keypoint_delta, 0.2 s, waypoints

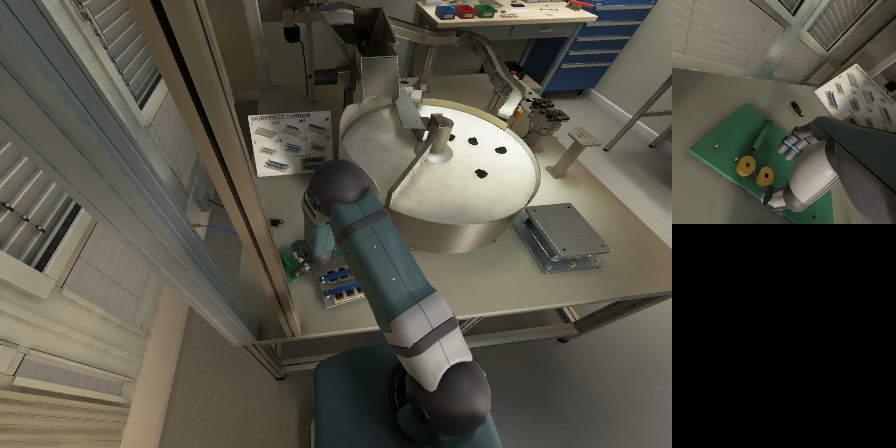R -123 864 505, 0 100 0, -52 0 86, 52, tips 15 13 124, 24 80 126, 7 80 126. Base. Camera 919, 0 79 62, 100 0 0

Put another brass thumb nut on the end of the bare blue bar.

R500524498494501509505501491t500505500i500495500m500495500 B500500500
